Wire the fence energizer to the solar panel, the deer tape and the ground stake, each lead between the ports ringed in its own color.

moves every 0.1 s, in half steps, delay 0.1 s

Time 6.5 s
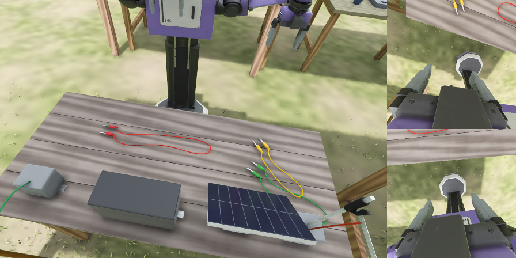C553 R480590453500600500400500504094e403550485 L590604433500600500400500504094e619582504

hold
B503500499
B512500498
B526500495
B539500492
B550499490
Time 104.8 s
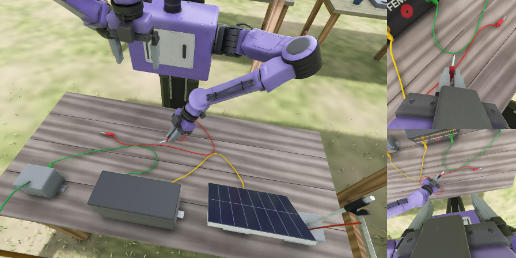C553 R466590375500600500401500515094e394550415 L492676367451584475454500589012e587578381

L626498456502468499500
L626498456502470499500e583496598
L626498456499470498500e571494599
L626496459499470498500e548482592
L627498458500468497500e528464580
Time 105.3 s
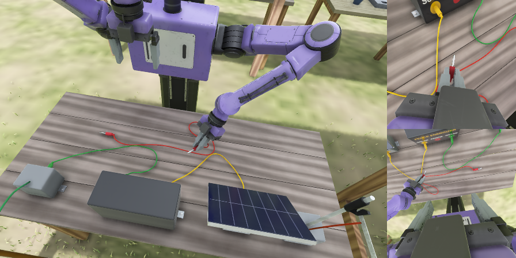C553 R466590375500600500401500515094e394550415 L516675358457583466437499577012e602577399

L628498455500468497500e500444558
L628500452500468497500e483438539
L630500451500470497500e474438526
L628502449500470497500e473452514
L627504448500470497500e478466505
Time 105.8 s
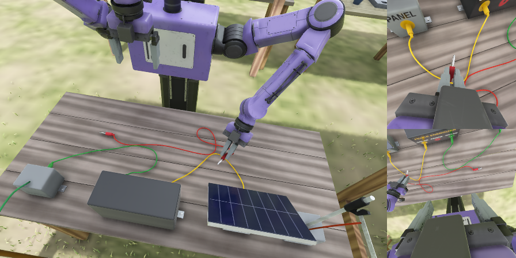C553 R466590375500600500401500515094e394550415 L544675349466584457420500561012e603567411

L624506447500470500500
L623506446500470500500
L621506447500470500500
L621506447499470498500
L621506447499470498500
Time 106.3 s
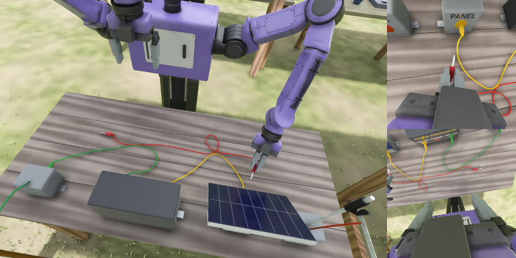C553 R466590375500600500401500515094e394550415 L572676337477584450409499541012e599562411

L619506447499470498500
L612508445500472500500
L598510443500476500500
L569510442499484498500
L542512446500490497500
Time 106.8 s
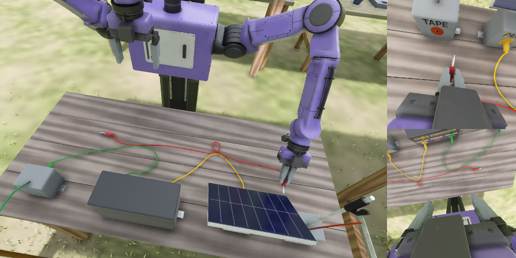C553 R466590375500600500401500515094e394550415 L598678325488584447402499520012e596563402

L518510455
L505508468
L501504482
hold
hold
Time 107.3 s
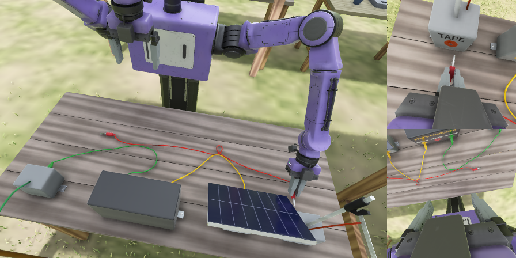C553 R466590375500600500401500515094e394550415 L603680316492584447401500516012e593567394

L498500501
hold
hold
hold
L506500495e495502494
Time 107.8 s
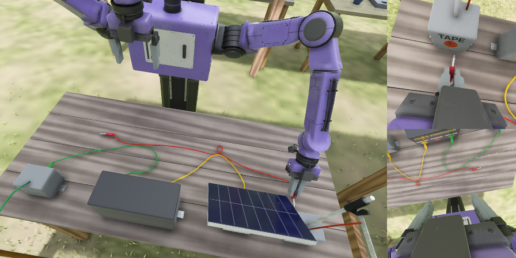C553 R466590375500600500401500515094e394550415 L603680316492584446401500516012e593567394

L511502491498498501500e494506489
L514504486e493508485
L512506483e493510485
L507502479e492510483
L499502480e489508483
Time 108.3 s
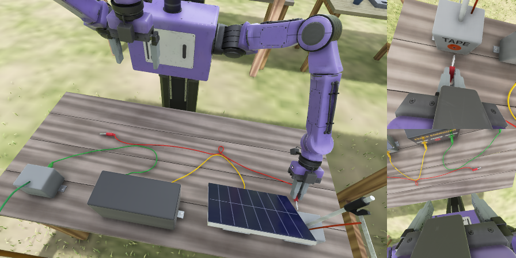C553 R466590375500600500401500515094e394550415 L605681313491584446401500515012e592569391

L497498480e488504484
L497500480e488506484
L498500481e489506486
L497500480e489506486
L497498477
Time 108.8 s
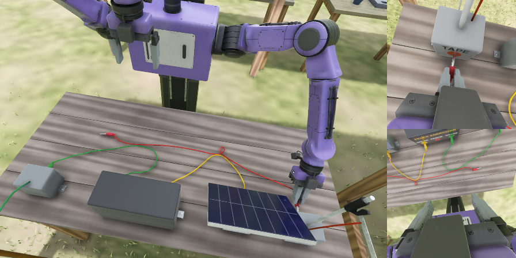C553 R466590375500600500401500515094e394550415 L605681308492584446401500515012e589570387

L496498475
L495500471
L494500469
L492500461
L492500461
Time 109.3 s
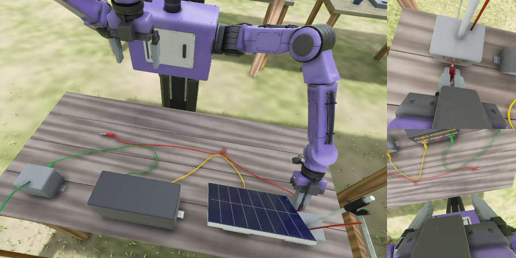C553 R466590375500600500401500515094e394550415 L604681304492584447401500515012e586572383

L492498455
L493500452
L493500465
R498502494 L494500469
hold
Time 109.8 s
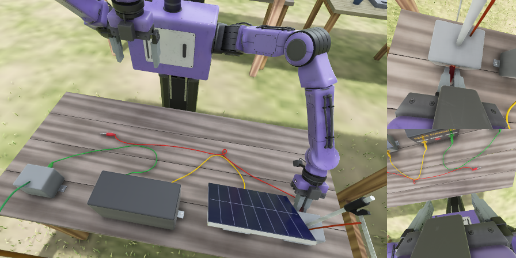C553 R466590376500600500401500515094e394550415 L604681301492585448401500515012e582574380

hold
hold
L495500484
L496500495
L497500500
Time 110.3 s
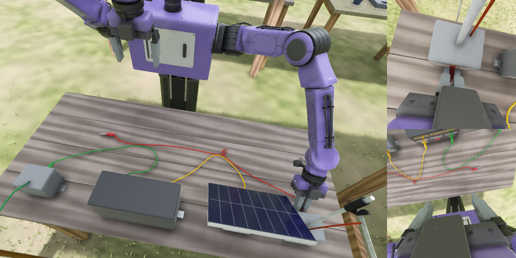C553 R466590376500600500401500515094e393550415 L604681301492585448401500515012e582574380

R498502494 L498500501
R499500498
R500500500 L498498501
hold
R500500500 L498498501
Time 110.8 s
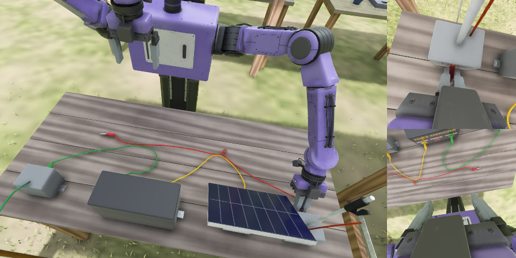C553 R466590375500600500401500516094e393550415 L604681301492584447401500515012e584573381

hold
L500498503498500501518
hold
L500498503
hold
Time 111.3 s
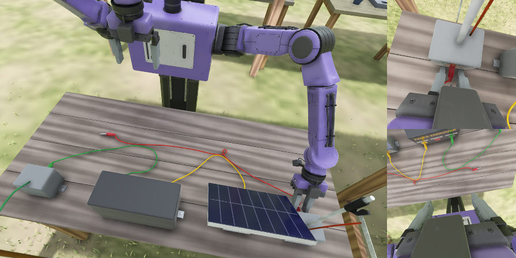C553 R466590375500600500401500515094e394550415 L604681302492584446401500515030e585573383

R498502501500500500460 L498500501
R494508499498504501460 L499492506
R490518500496510501460 L499480518
R483536501493518501476 L500464538502504499500
R475554504488526502500 L494454561506508498500
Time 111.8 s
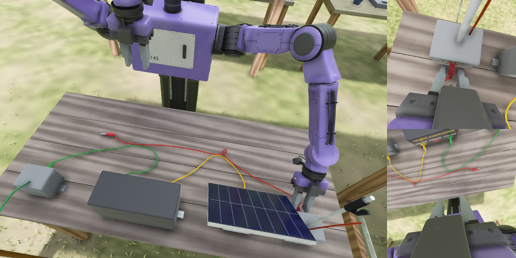C553 R465592375500600499402500519030e393550415 L604679303492584446401499514030e586571384

R468570505487534503500 L483450585510514497500
R463580504487538506500 L470450603518518496540e458420541
R461584503485540507500 L461454615522524495540e443420538
R461584503485542507500 L460458616523526494540e435426534
R460584504486542508500 L462466607521524494528e441438532
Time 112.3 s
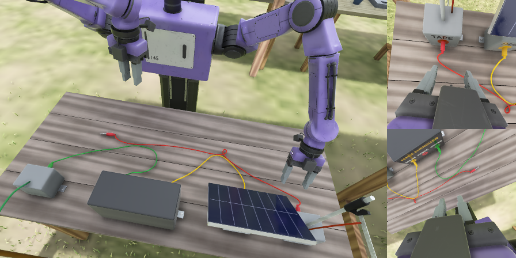C553 R458609375494599489410500545030e385555416 L599668324488589456404500527075e581556393

R461584505486542508500 L470472590518520494500
R461584505486542511500 L477480564515516496500
R461584505486542511500 L485488542510512497500
R460582504489542512500 L493494521
R460582504489540512500
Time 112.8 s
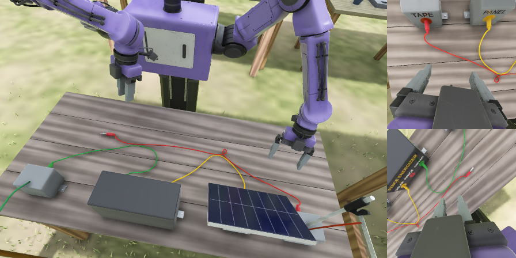C553 R449628376482597482430500571030e382559415 L593663340486594468408500540094e570546399

R461582505490542513500
R461584508491542515500
R459584510491542515500
R458582508492540516500
R459582510494540515500
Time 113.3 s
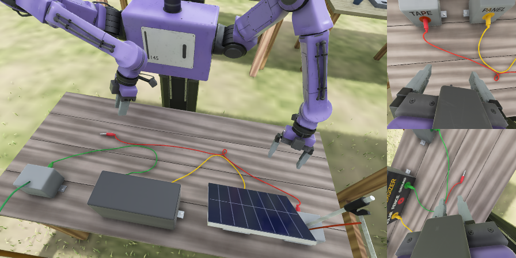C553 R440647378466593484456500590030e384562410 L593663341486594468408500540094e570545399

R459582510495542517500
R460584511495542517500
R459584510495540517500
R459582510497538515500
R457576511497534512500
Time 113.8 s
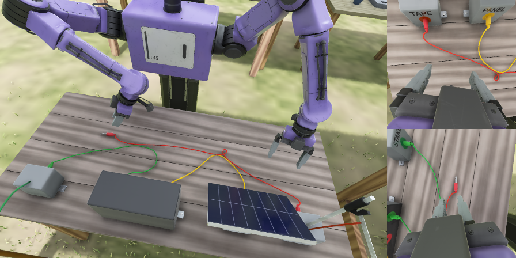C553 R430666380451587494487500599030e390569400 L593663341486594468408500540094e570545399

R457566511499526508500 L498500501
R459552510499516506500
R468536508500508503500
R477522506
R487512503
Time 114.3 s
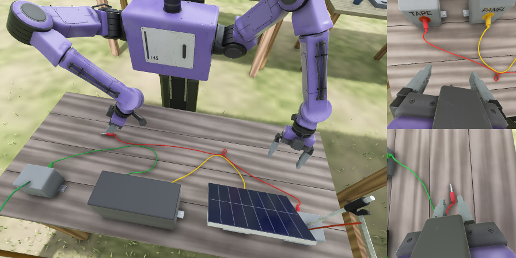C553 R421679382445584502503500600030e389578395 L593663341486594468408500540094e570545399

hold
hold
hold
R497508500
R496520501500498500500
R493536501
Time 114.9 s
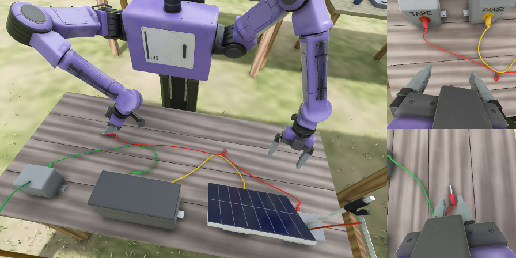C553 R420680382445584501503500600030e389578395 L593663341486594468408500540094e570545399

R490544500
R493544501500498500500
R497536500
R500526500
R500516500
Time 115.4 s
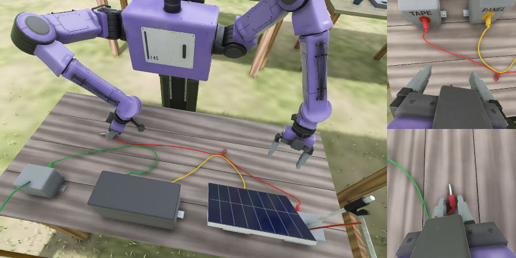C553 R419689382445584501501500600030e390584393 L593663341486594468408500540094e570545399

hold
R500502500
hold
R500500500500500500470
hold
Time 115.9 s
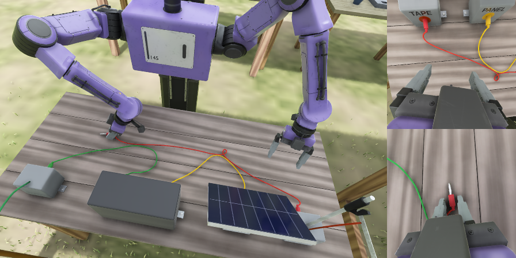C553 R419690382445584501501500600015e390585392 L593663341486594468408500540094e570545399

hold
hold
R500494500
R500486500
R500470500
R503456500
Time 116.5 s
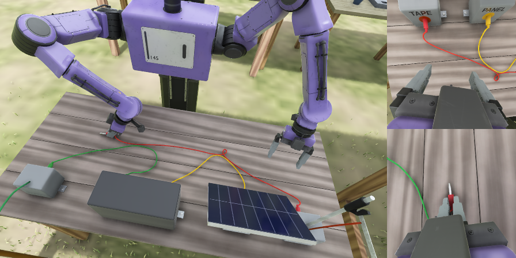C553 R419688382445584500501500600012e390583393 L593663341486594468408500540094e570545399

R509450495500494500500
R519454485500486500500
R533466477500474500500
R545478467500466500500
R553488461500460500500
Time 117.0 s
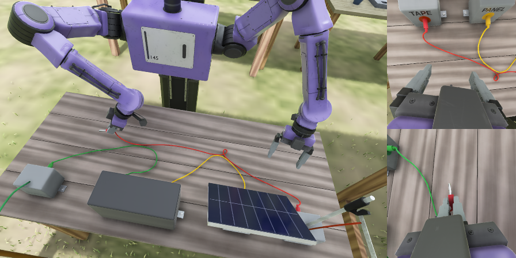C553 R423680379446584495491500600012e391577394 L593663341486594468408500540094e570545399

R558494457500458500500
R558498457500456500500
R559498458500456500500
R559498458500456500500
R559498458500456500500e533502490
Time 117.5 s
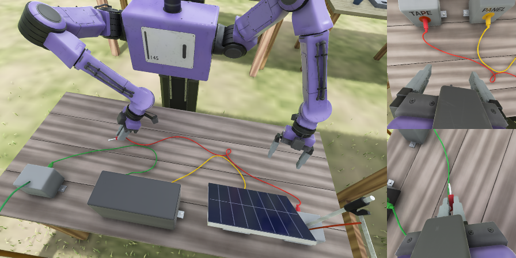C553 R436678370450584478459500591012e401575391 L593663341486594468408500540094e570545399

R560498457500456500500
R562500459500456500500
R562498459499454498500
R560498460499456498500
R562498459499456498500
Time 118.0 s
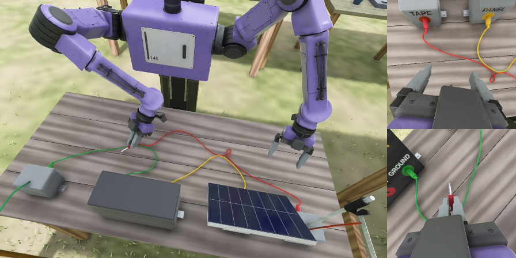C553 R450678360460584462431500572012e409576388 L593663341486594468408500540094e569545399

R562498459500456500500
R562498459500456500500
R562498459500456500500
R561498462499456498500
R561498462502456499500
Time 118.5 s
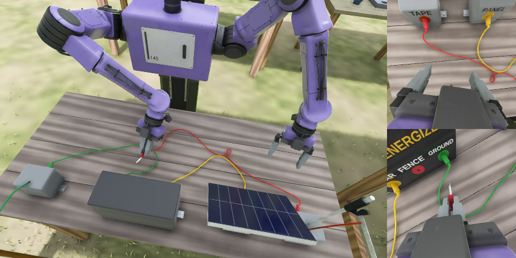C553 R463678351475584451411499545012e415576387 L593663341486594468408500540094e569545399

R557500460502458499500
R548502457500464500500
R532506457499472498500
R515510455499482498500
R502512458499490498500
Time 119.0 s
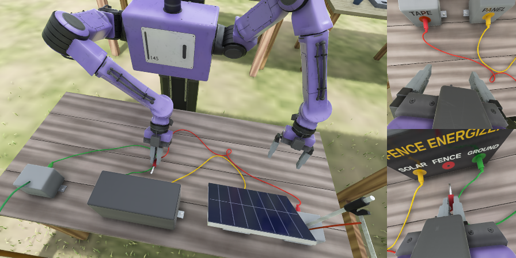C553 R474678342490584446402500518012e417578386 L593663341486594468408500540094e569545399

R494510467
R494508479
R497502490500500500500
hold
hold
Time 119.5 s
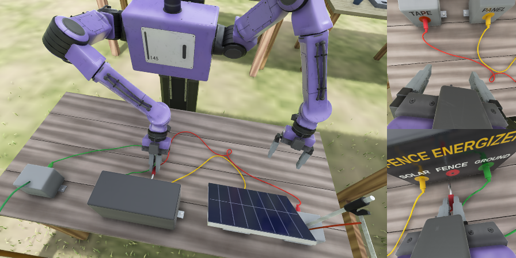C553 R474680336492584446401500515012e416581385 L593663341486594468408500540094e569545399

hold
R490502497
R483502495
R477504490
R480502488
R485502484
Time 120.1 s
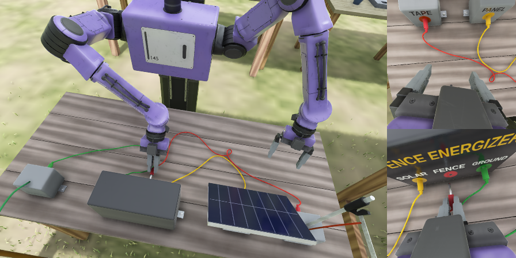C553 R472681335492584446401500515012e415581385 L593663341486594468408500540094e569545399

R491500482
R494500479
R497500480
R498500481
R498500481
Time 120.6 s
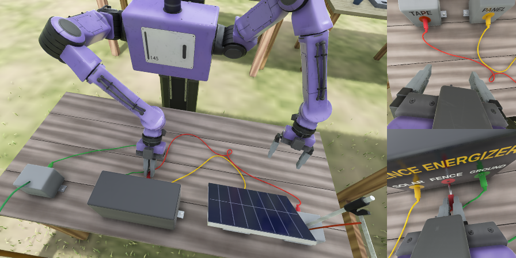C553 R469681331492584446401500515012e414582385 L593663341486594468408500540094e569545399

R495500478
R494498474
R493500472
R494498469
R491500463
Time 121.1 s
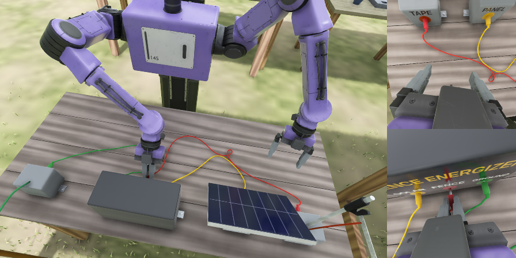C553 R469681326492584447401500515012e414583385 L593663341486594468408500540094e569545399

R492498461
R491500456
R493500465
hold
R492500468
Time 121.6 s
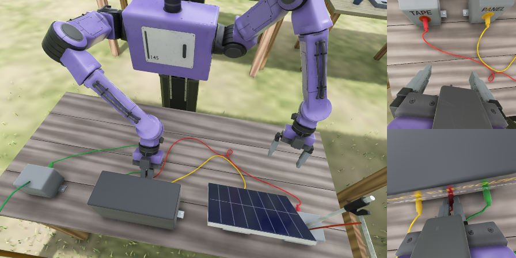C553 R468681322492585448401500514012e414585384 L593663342486594468408500540094e569545399

hold
hold
hold
R493500465
hold
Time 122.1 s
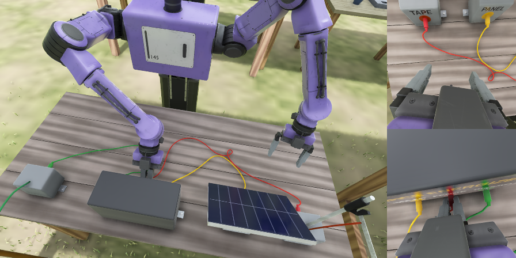C553 R468681322492585449401500514012e414585384 L593663342486594468408500540094e569545399

R495500478
R498500494
R499500498
R500498503
hold
